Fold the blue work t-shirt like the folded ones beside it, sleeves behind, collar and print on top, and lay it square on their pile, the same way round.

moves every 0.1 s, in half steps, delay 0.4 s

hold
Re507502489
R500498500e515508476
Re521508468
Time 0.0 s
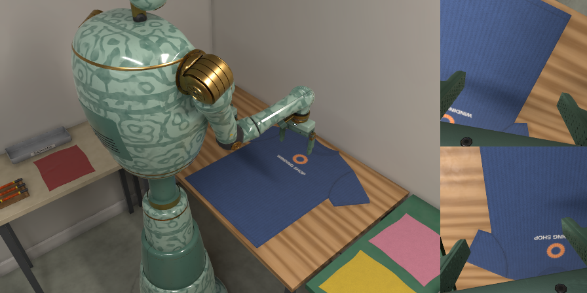C540 R563736529500600499426500567110e501696497 L496747568499600500426500567110e424692578

R500500498 L500498498
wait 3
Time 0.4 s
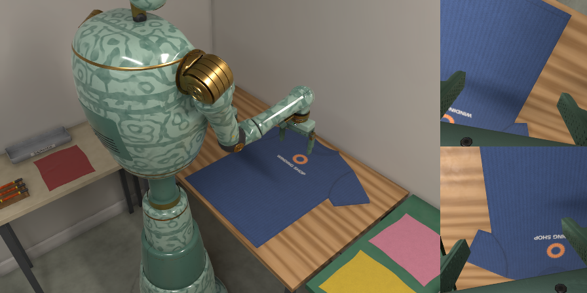C540 R563736529500600499426500567110e503697494 L496747568499600500426500567110e424692578

B500500498
B500500492
B501499485
B502499477
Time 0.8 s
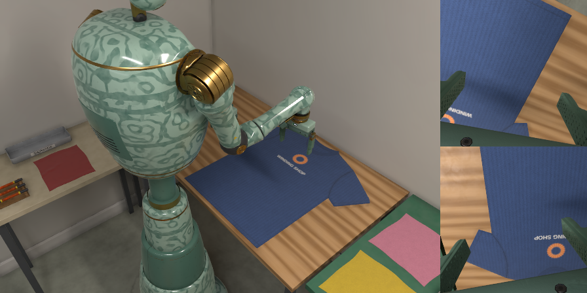C540 R563736529500600499426500567110e504698492 L496747568499600500426500567110e424692578

B502499469
B502499462
B502498455
B502498448
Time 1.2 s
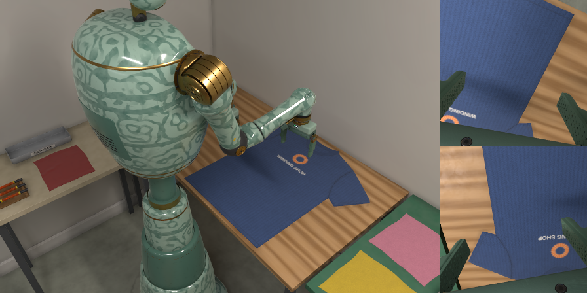C540 R564736525500600499428500569110e504698490 L498747566499600500428500570110e426692578

B503498443
B503498437
B503497432
B504497427
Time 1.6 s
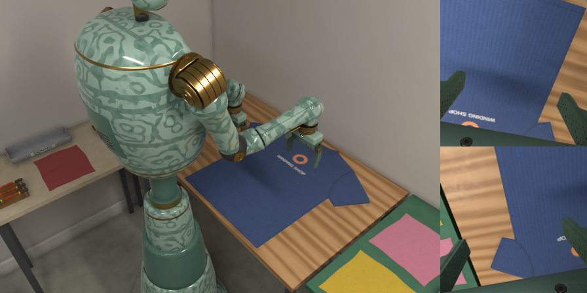C540 R567736510499600499437500578110e503698483 L506747558499600500437500578110e436692580

B504497423
B504497421
B504497419
B504497418
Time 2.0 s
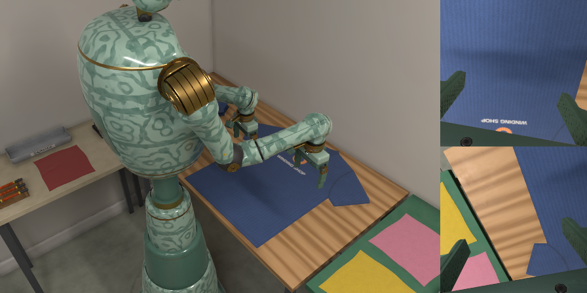C540 R568736485499600499453500588110e500698472 L518747545499600500454500589110e452692579

B504497417
B505497416
B505496416
B504496419
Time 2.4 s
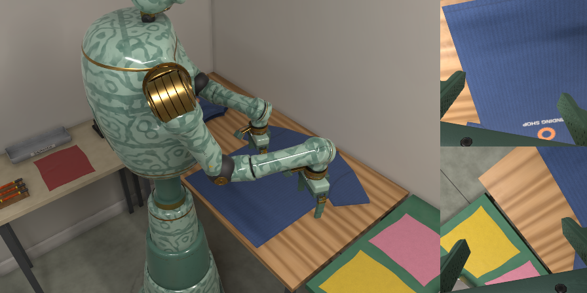C540 R562736455499600500476500597110e494698458 L528747524499600500476500597110e472692574

B504497422
B504497424
B503497427
B503498431
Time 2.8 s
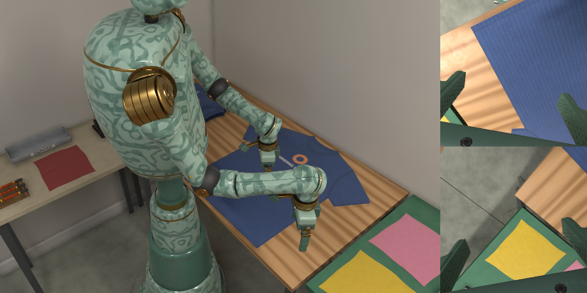C540 R549736426499600500501500600110e483698446 L533747502499600500502500600110e492692563

B503498437
B503498443
B503498449
B503498455
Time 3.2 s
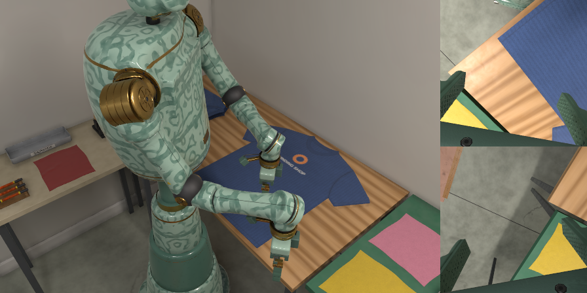C540 R531736403499600500523500597110e471698438 L532747481499600501524500597110e506692550

B502498462
B501499469
B501499477
B501499485
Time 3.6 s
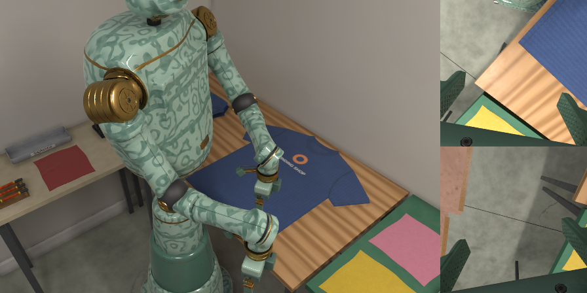C540 R515736390499600500539500592110e461698434 L529747466500600501540500592110e515692538

B501500493
hold
hold
hold
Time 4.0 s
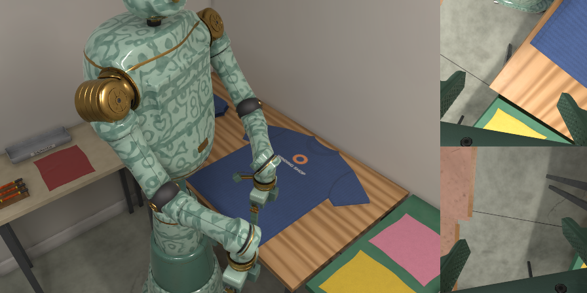C540 R505736384499600500547500588110e455698432 L526747458500600501548500588110e519692530

hold
hold
hold
R505496511500496500500 L513494513500496498500
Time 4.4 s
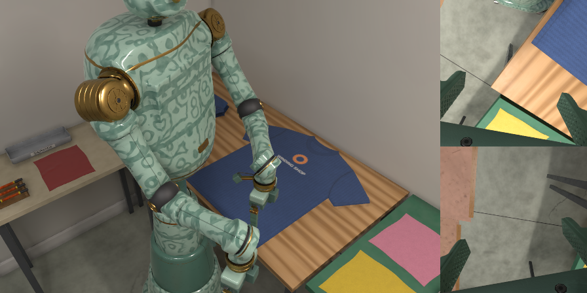C540 R505736383499600500547500588110e455698432 L526747458500600501548500588110e520692529

R513492525500492498496 L531486525500490498496
R519488540500486498500 L549480541500484498500
R524484552500482498496 L560474552500480496495
R524482556498482496500e496504521 L565472557499478494500
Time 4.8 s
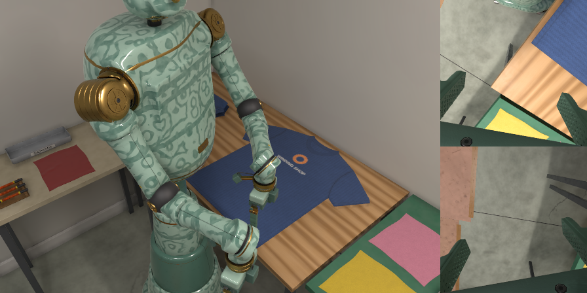C540 R505736384499600500547500588110e455698432 L527747458500600501548500588110e520692529

R525482558500482496500e489506511 L565472557499478494497
R520484556500482498500e489504507 L564472555500478496500
R520486556500480498495e488504503 L564472555500478496497
R519486558500480496500e491504507 L563472555500478496500
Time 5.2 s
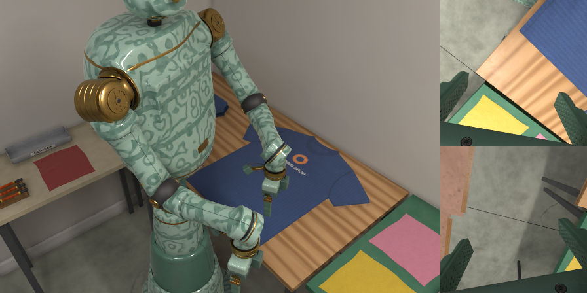C540 R509733393501600500537500593103e455698435 L538742467503600500536499593103e523692537

R517486559502482496497e493504509 L563472557499478494497
R517484561502482496500e494502503 L563472557499478494500
R515484559500482498497e494502503 L561474558500478496500
R513486559500482498500e496502502 L559472558500478496500
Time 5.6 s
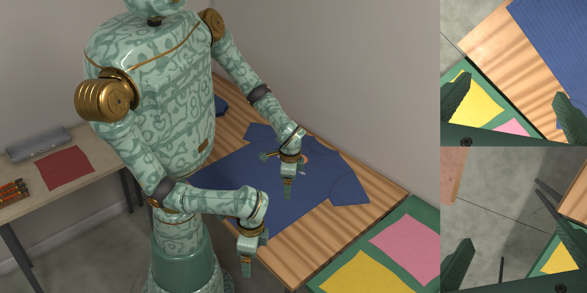C540 R514730405503600499523500597098e453699438 L552736479506600500520499598097e528689547

R513486559500480496497e496502502 L561472558499478494495
R513488559500480496500e498500504 L561472558499478494500
R511488561500482498497e500500500 L559472558499478494497
R509486561502482498500e500500502 L557474558502480496500
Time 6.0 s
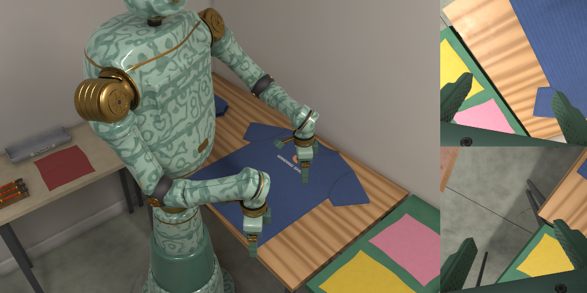C540 R517727418506600499510500600092e451700439 L565730492509600500504499600094e533686557

R507486562502480496497e500500504 L557474560502482496496
R507486562502480496500e502498496 L555472560501482494500
R505488562504480496496e503498494 L551472565503482492497
R503488562504480498500 L548474567503482494500
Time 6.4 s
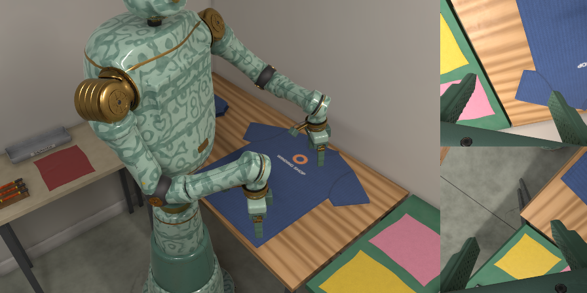C540 R520724431508600500496501600086e451700439 L578724505513599502487500599086e536681565

R501488564502480498497e507498507 L546474569503484494496
R501486566502480496500e507498505 L544474572503484494500
R499488566504480496496e508498499 L542476574503484494497
R497488567504480496500e509498505 L539474576503482494500
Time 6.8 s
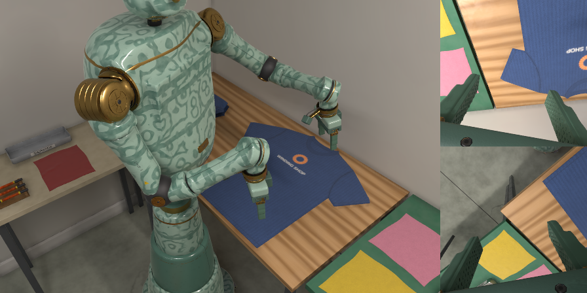C540 R521721445511599502481500598079e451700439 L590719518517598505474499597079e538676572

R497488567502480496497e511496507 L537472578503482494496
R496488569502480496500e514494502 L537474582503484494500
R494490569502482498496e516492498 L535474583503484492497
R492490571504480498500e518492498 L533474583503482492500
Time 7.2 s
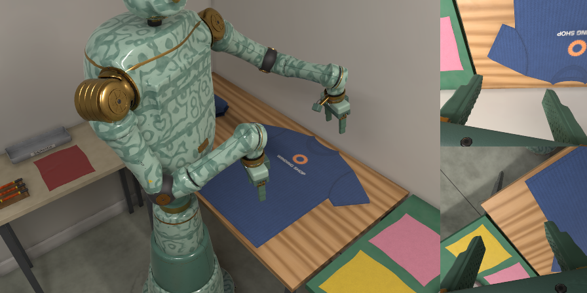C540 R521719459513599505466500594072e452699440 L599713534521597510462499593072e539671579

R491488565504482496500e520492498 L528476575503484494500
R494492541502488498500e517492490 L517484548
Re514492482 L506492517502496498500
R497498508502498500497e510494485 L503496510502496498496
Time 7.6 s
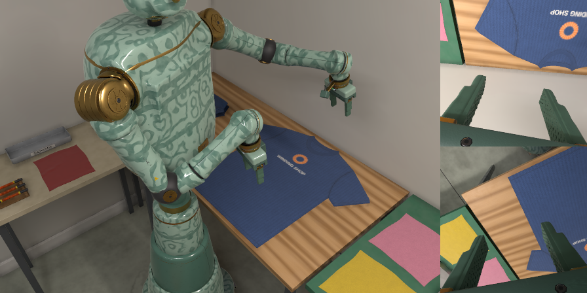C540 R520717474515599508453500588065e455698440 L607708552524596515450499587065e538666587

R494496533502490498500e511496505 L514488539502492498500
R490492555502484498500e511496523 L524480568502488496500
R490492557502486498500e512494519 L522480568502488496500
R492494539502490498500e513494507 L513488549502490496500
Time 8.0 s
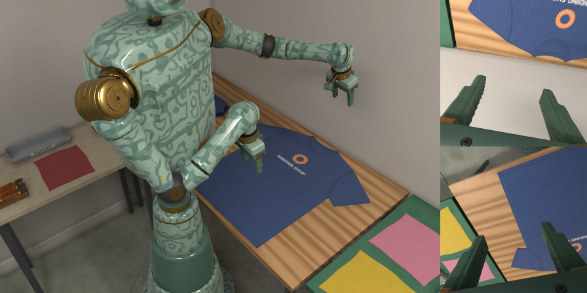C540 R519715482515598510446500584062e459696438 L610705561525595517445499583061e537662591

R496496517e506496501 L506492519
hold
hold
L498500500
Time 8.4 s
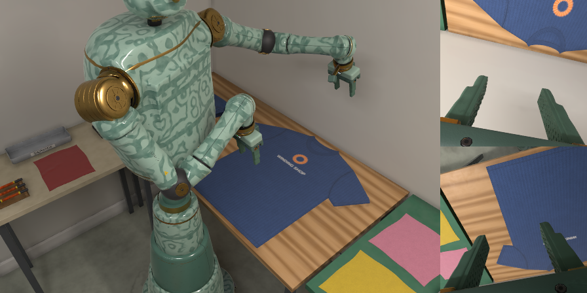C540 R517714492516598512438500579062e462695441 L615702573526594521438500579061e537659594

hold
hold
hold
hold
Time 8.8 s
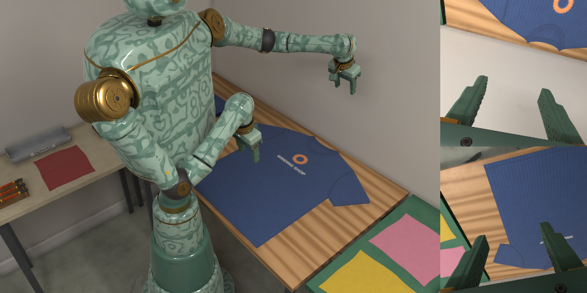C540 R517714493516598513438500578062e463694441 L615701574527594521437500578061e536658595

L498500500
R500504500 L498504502
R500512500e502514500 L498512502e500508504
R498522500e504524500 L500522500e502516504
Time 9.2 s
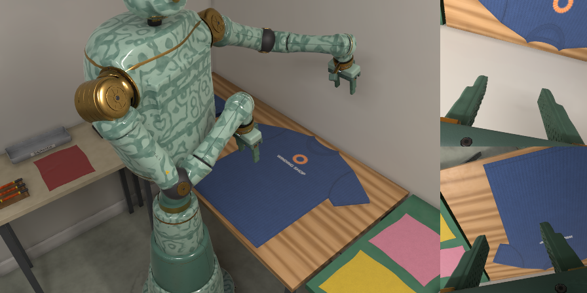C540 R517714493516598513437500578062e463694441 L615701574527594521437500578061e536658595

R498528500e504530498 L500528498e502524504
R500534500e502536500 L500534498e500530502
R500542500e498542502 L498542500e500536502
R500550500e494546505 L498548500e500540502
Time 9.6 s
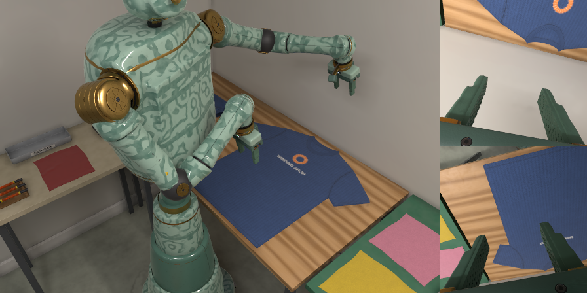C540 R517716493516598513437500578062e462696441 L615703575527594521437500578061e536659595

R500550500e494546503 L500548500e500540502
R498546500e496544502 L500546500e500540502
R498542498e500542500 L500540500e500536502
R500540500e502542500 L498540500e502536502
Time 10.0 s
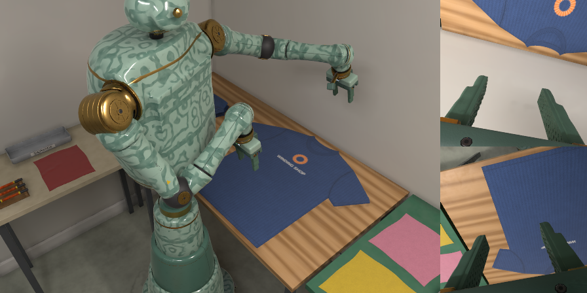C540 R517724493516598513437500578062e462703441 L615712575527594521437500578061e536666596

R500540500e504542500 L498540500e502538502
R500542500e502542500 L500542498e502540502
R500542498e500542500 L500542498e502538502
R498540498e502542498 L500540500e502538502
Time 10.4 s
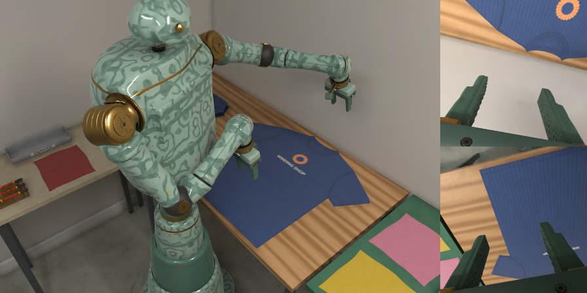C540 R517735493516598513437500578062e461713442 L615722575527594521437500578061e536674597

R498542500e502542498 L498542500e502538502
R500542500e502542500 L498542500e502538502
R500538500e504540500 L500538500e502536502
R500538500e506540497 L500538500e502536502
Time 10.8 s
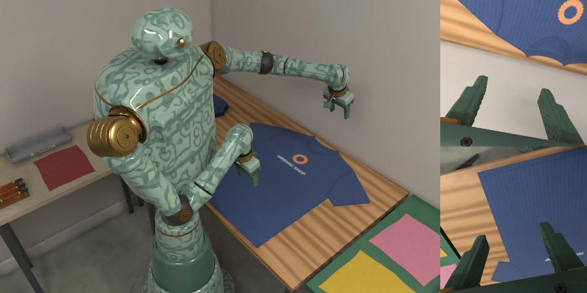C540 R517744493516598513437500578062e462723441 L615731574527594521437500578061e537683597

R500538500e506540497 L500536500e502536502
R498542500e502542500 L498542500e502538502
R498540500e502542500 L498542500e502536502
R498538500e504540498 L500538500e502534502
